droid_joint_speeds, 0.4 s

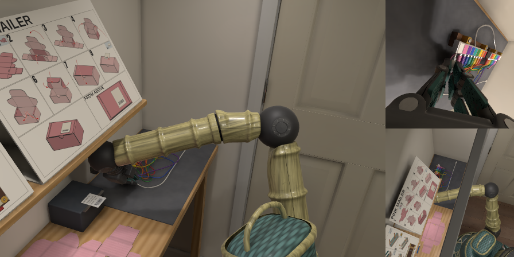R joints 156 14 47 101 -64 -91 28, 683 -99 34, 30 -57 -77, 36 -68 64, 7. Torso joints 98. Base. Camera -118 454 763, 60 -64 -48, -70 -71 6

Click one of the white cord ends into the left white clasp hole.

[0.00, 0.00, 0.00, 0.00, 0.01, -0.01, 0.00, 0.88, 0.000, 0.000, 0.000, 0.000]
